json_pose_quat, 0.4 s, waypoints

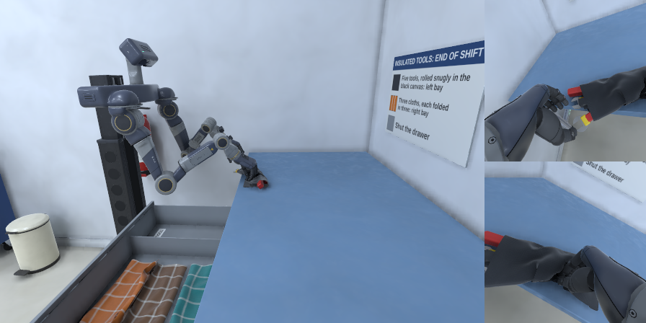R 553 -33 839, 1 25 -97, 100 6 2, 0, tips 15 39 126, 20 53 126, 4 52 125, -13 47 122, -27 49 109. L 465 140 872, 15 -20 -97, -84 -53 -2, 49, tips 15 -15 124, 21 -79 125, 4 -79 126, -13 -79 122, -28 -81 110. Base. Camera 661 -1201 1282, -11 95 -30, 99 11 -4
{"right": {"position": [0.553, -0.033, 0.839], "rotation": [0.084, -0.679, -0.723, -0.096], "gripper": 0.000, "thumb": [0.015, 0.039, 0.126], "index": [0.020, 0.053, 0.126], "middle": [0.004, 0.052, 0.125], "ring": [-0.013, 0.047, 0.122], "little": [-0.027, 0.049, 0.109]}, "left": {"position": [0.465, 0.140, 0.872], "rotation": [0.052, 0.868, -0.479, 0.116], "gripper": 0.049, "thumb": [0.015, -0.015, 0.124], "index": [0.021, -0.079, 0.125], "middle": [0.004, -0.079, 0.126], "ring": [-0.013, -0.079, 0.122], "little": [-0.028, -0.081, 0.110]}, "base": [0.000, 0.000, 0.000]}

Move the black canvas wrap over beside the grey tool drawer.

{"right": {"position": [0.554, -0.032, 0.837], "rotation": [0.096, -0.673, -0.727, -0.101], "thumb": [0.017, 0.065, 0.116], "index": [0.020, 0.038, 0.120], "middle": [0.005, 0.046, 0.123], "ring": [-0.013, 0.048, 0.122]}, "left": {"position": [0.455, 0.131, 0.857], "rotation": [0.059, 0.884, -0.450, 0.116], "index": [0.021, -0.078, 0.126], "little": [-0.028, -0.082, 0.110]}}
